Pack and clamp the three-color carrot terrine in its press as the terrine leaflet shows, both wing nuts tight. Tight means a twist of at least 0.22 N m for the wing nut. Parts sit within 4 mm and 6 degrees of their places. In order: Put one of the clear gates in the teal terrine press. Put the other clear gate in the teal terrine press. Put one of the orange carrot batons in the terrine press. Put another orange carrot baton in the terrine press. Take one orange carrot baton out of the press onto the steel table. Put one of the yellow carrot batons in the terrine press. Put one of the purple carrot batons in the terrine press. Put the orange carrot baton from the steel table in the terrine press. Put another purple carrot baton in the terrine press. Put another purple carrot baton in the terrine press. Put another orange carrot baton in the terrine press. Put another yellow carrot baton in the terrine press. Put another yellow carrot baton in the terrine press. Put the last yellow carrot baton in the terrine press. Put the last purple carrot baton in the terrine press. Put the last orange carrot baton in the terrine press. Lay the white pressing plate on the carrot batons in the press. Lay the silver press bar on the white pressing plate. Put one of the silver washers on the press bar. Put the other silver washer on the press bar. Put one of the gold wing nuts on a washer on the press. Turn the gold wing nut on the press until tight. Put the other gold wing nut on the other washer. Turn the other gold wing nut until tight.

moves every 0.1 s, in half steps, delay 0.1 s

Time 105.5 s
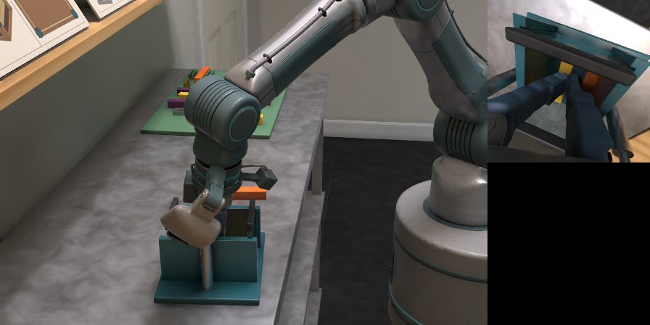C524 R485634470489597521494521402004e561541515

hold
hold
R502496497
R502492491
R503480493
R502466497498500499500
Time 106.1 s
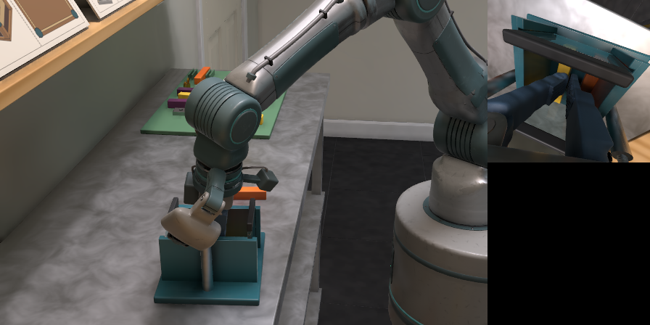C524 R485634469489597522493522403004e561542514

R502442497493500499500
R502424494487500500500
R505420494480500502500
R507430495475500503500
R507444501476500501500
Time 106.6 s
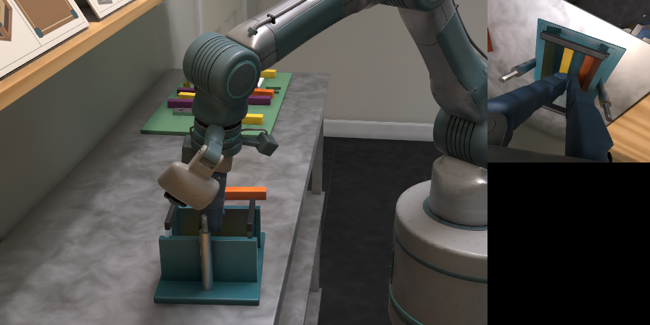C524 R486619468489598513493513401004e565537519

R508456509483500502500
R510458526492502501500
R511450550
R512448581500504500500
R514452604502506501500
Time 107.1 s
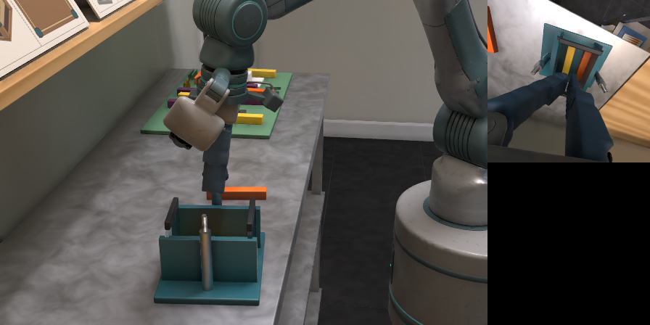C524 R487606473487599500492499400004e572530528

R513464618
R511478624500504500505
R507490626498504499500
R507496626499504502506
R507502626499504502500
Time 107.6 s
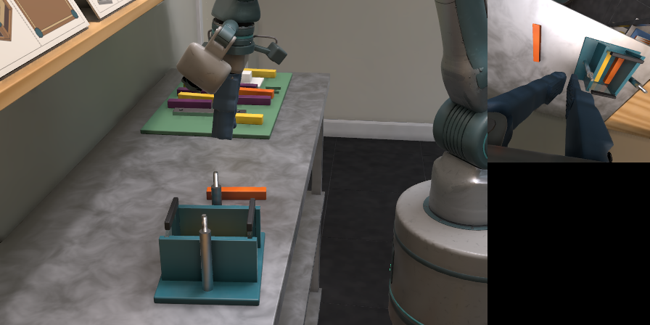C524 R489598504487599500488498401007e583522544

R507506626500504500503
R504510626500504500500
R505512625499504502500
R505512625499504502500
R504514626497504500505
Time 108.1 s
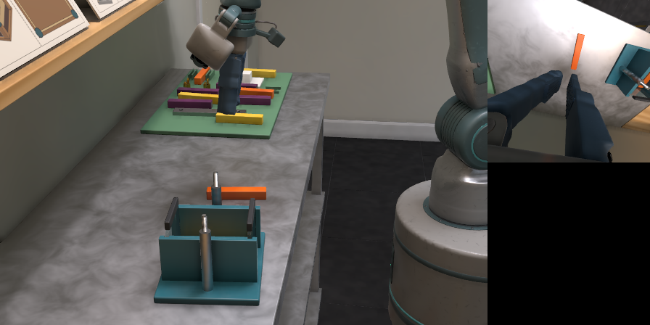C524 R490601538486599497484495401013e592520554

R503516625
R503516625500504500500
R504518626499504502500
R504518626497504500505
R503518625
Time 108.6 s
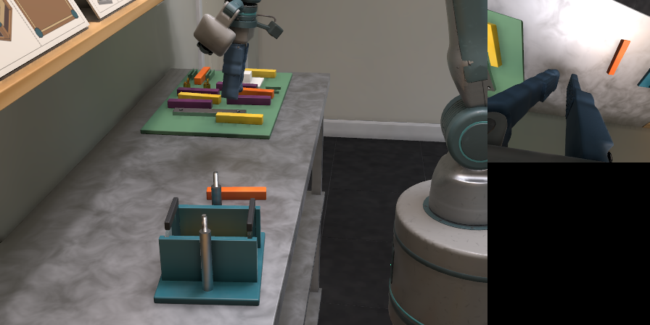C524 R491605572485599494481492402018e592520560

R501518624500502500500
R501518624499504502500
R503520625499504502500
R503520625499504502500
R501520624497504500503
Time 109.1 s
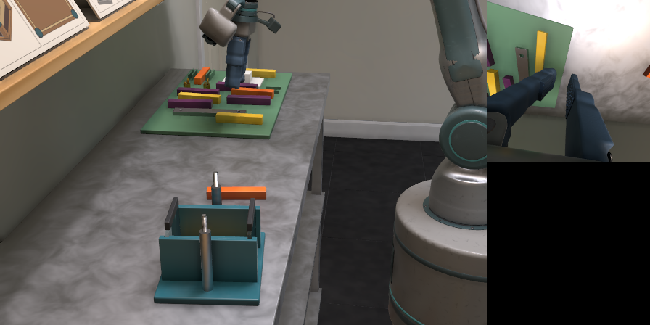C524 R491611606484598492479488403023e583522570

R501520624
R501520624500504500500
R501520624497504500500
R501520624497504500500
R501522624499504502500
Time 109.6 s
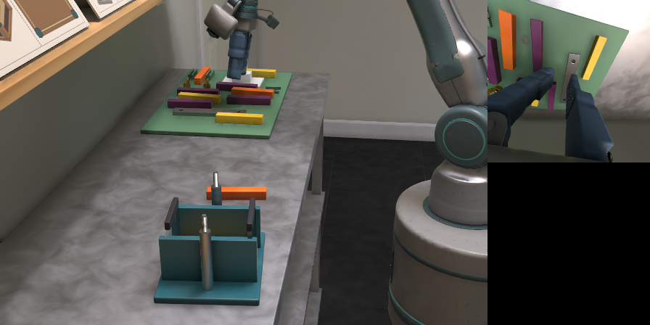C524 R491616640484598489476485404026e573530588

R504520621499502502500
R503518612499502502500
R499516597500504500500
R501510570500502500500
R500506541500502500500
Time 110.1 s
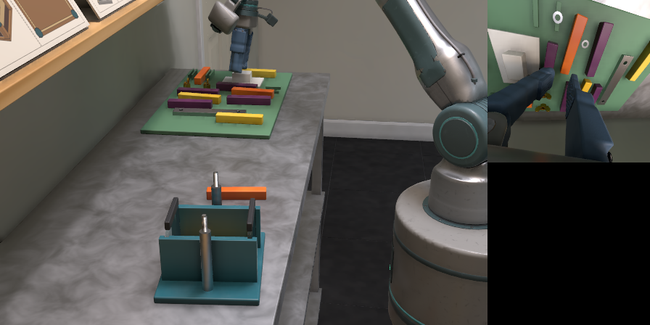C524 R491622671483598486473482405026e565545609

R501500518
hold
hold
hold
hold
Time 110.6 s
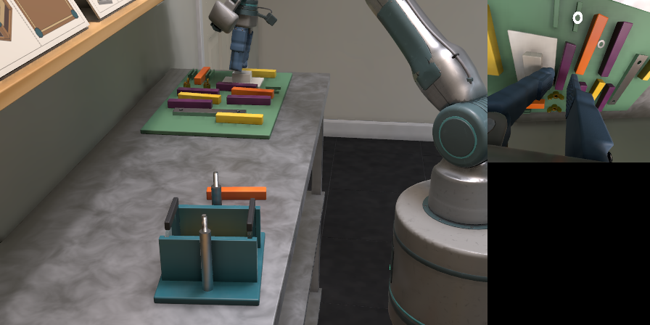C524 R491623677483598486472482406026e563550614

hold
R499498494
hold
R499496494
R501496496
hold
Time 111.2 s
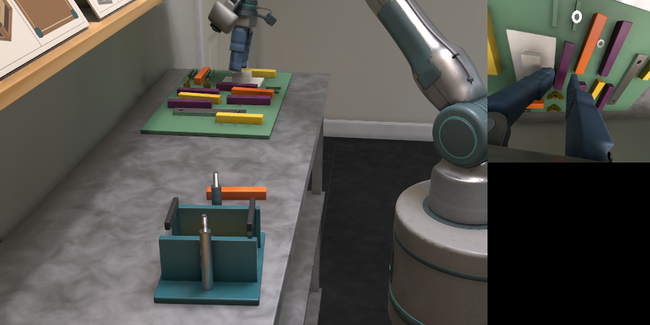C524 R491623677483598486472482406026e563550614

hold
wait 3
R494510498
R487524497502500501500
R483538496
R484540495503498500500
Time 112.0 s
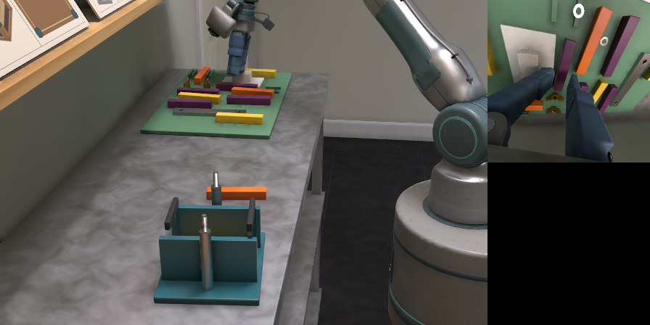C524 R489627677482598487473482406026e562551614

R490536497
R495526496
R500512497
hold
hold
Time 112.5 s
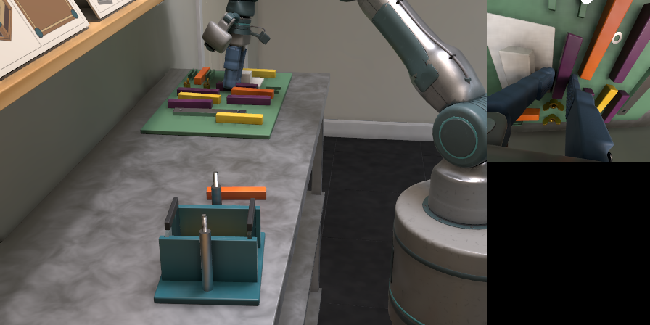C524 R487634677483598487473483405026e560553615

R501496498500500500486
hold
hold
hold
hold
hold
